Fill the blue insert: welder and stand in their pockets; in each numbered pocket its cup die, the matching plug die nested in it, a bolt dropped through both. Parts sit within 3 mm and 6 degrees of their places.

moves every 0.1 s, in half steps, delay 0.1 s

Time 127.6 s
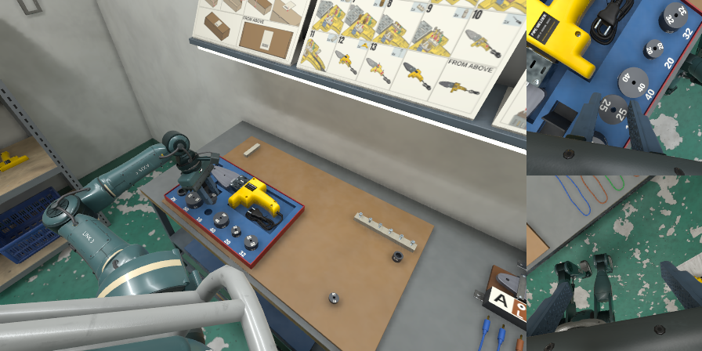C545 R580603221501600500547500412110e542565158 L453662389534593488466501406033e384623342

L413500557
L413500557e501502502
L414500558
L420510557
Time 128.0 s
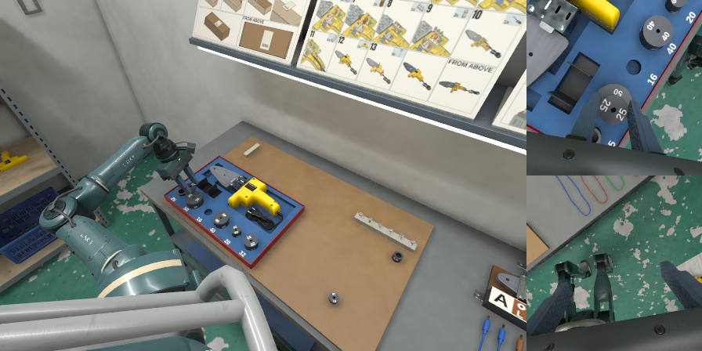C545 R580603221501600500547500412110e542565158 L433663401534593488466501406033e383623340

L432528549
L453538534
L476540519
L493530507
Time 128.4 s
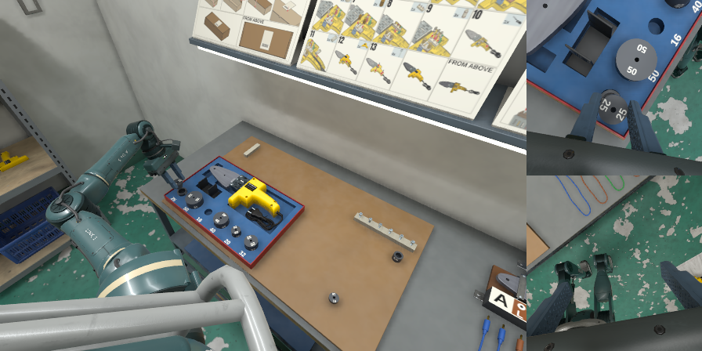C545 R580603221501600500547500412110e542565158 L420669410533594488466501406033e385622344

hold
L502502499
hold
L500500500
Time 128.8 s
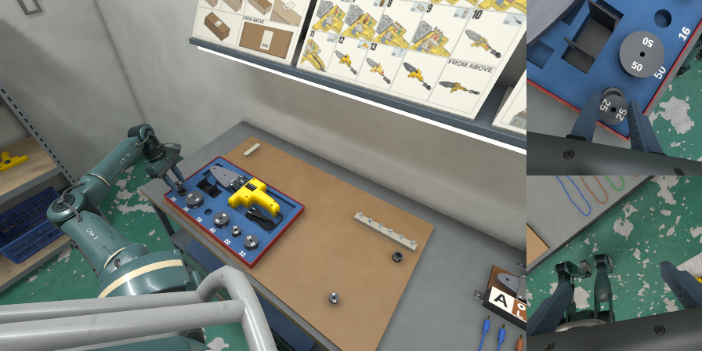C545 R580603221501600500547500412110e542565158 L420672411533594489466501406033e385623344

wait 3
L504500499e501506502
L509502496e500508500
L509502496
L506506498
